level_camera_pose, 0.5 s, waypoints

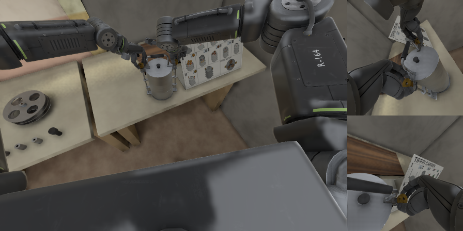R 9 408 488, 0 100 0, 40 0 91, 18, tips 12 24 104, 19 55 105, 5 54 104, -8 34 48, -18 35 43. L -148 408 465, 0 100 1, -61 1 -79, 17, tips 14 -25 104, 20 -54 105, 5 -54 105, -8 -35 48, -18 -35 43. Base. Camera 616, 0 89 46, 100 0 0
R502602372500600500540500591018t500500500i500500500m500500500r500500500l500500500 L463602366500600501439501421017t500500500i500500500m500500500r500500500l500500500 B500500500

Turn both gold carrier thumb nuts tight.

R502602372500600499485501599022t500497500i500502500m500502500 L463602366500600500490500400021t500502500i500498500m500497500
